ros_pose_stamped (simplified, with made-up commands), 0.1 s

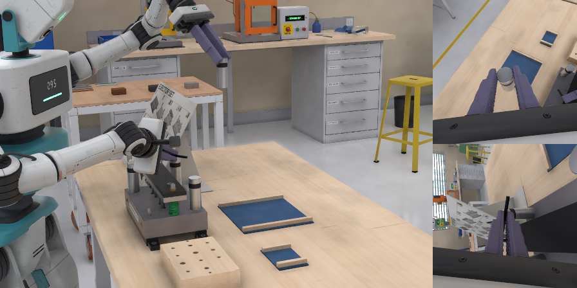R 455 30 170, 8 91 -41, -9 -41 -91, 5. L 554 195 399, 63 -24 -74, -35 -94 0, 29. Base. Camera 954 -1492 636, -23 94 -27, 97 23 -3
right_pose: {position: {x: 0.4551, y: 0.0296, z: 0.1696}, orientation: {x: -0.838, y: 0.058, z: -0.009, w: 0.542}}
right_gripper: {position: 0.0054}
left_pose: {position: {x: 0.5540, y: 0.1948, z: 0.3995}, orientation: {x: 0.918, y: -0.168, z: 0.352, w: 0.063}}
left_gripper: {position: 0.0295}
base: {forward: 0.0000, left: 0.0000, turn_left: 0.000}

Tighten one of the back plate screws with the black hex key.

right_pose: {position: {x: 0.4551, y: 0.0291, z: 0.1682}, orientation: {x: -0.835, y: 0.060, z: -0.007, w: 0.546}}
right_gripper: {position: 0.0004}
left_pose: {position: {x: 0.5534, y: 0.1948, z: 0.4008}, orientation: {x: 0.918, y: -0.168, z: 0.353, w: 0.064}}
left_gripper: {position: 0.0000}
